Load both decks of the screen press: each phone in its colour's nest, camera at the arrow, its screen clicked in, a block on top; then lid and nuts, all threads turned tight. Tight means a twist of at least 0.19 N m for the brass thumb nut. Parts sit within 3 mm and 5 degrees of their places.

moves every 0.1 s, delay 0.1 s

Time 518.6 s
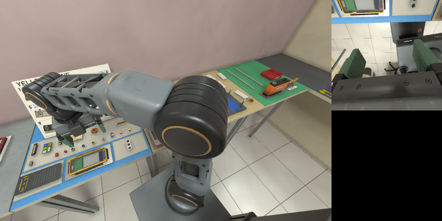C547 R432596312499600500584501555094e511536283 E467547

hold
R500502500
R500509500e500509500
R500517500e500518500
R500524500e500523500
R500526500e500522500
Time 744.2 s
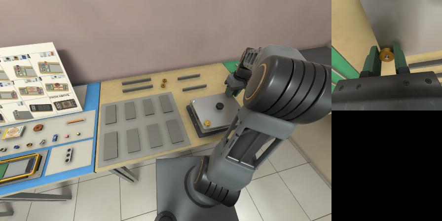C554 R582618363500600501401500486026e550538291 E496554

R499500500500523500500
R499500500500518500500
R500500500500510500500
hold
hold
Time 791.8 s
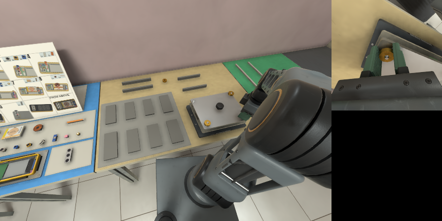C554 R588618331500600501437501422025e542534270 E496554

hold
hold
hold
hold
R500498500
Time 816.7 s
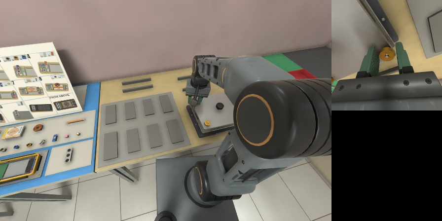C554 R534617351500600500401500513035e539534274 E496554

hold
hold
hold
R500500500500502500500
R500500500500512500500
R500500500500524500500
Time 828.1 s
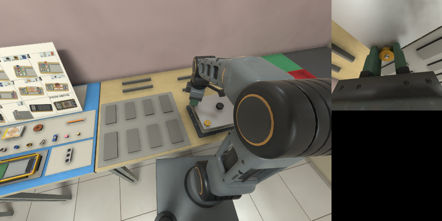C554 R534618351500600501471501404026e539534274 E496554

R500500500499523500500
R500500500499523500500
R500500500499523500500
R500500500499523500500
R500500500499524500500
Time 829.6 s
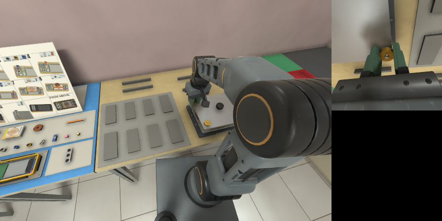C554 R534618351500600501405500470025e539534274 E496554

hold
R500500500500500500500
hold
hold
hold
hold
R500500500500500500535
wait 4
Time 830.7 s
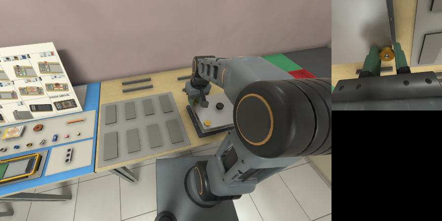C554 R534618351500600501404500473032e539534274 E496554

hold
hold
hold
R500498500
R500491500
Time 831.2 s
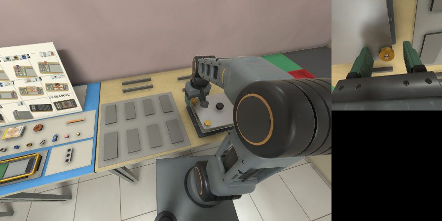C554 R534618351500600501404500473060e539534274 E496554

R500481500
R500469500
R500459500
R500452500
R500449500
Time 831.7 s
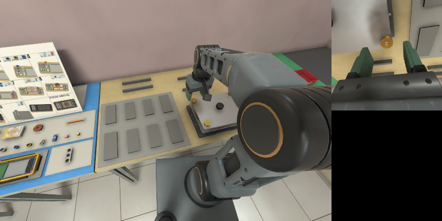C554 R534606351500600501404500473060e540534270 E496554

R500453500
R500460500
R500472500
R500482500
R500491500
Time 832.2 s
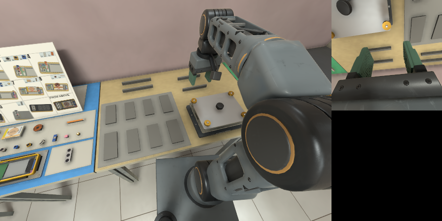C554 R534584351500600501404500473060e540533267 E496554

hold
hold
hold
hold
hold
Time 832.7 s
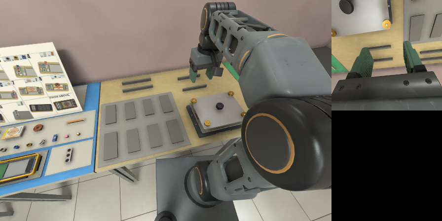C554 R534581351500600501404500473060e540533267 E496554

hold
hold
hold
hold
hold
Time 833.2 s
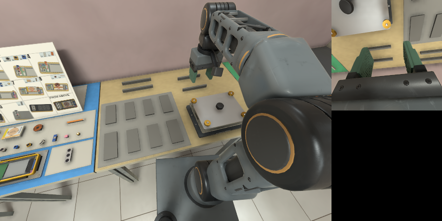C554 R534582351500600501404500473060e540533267 E496554

done
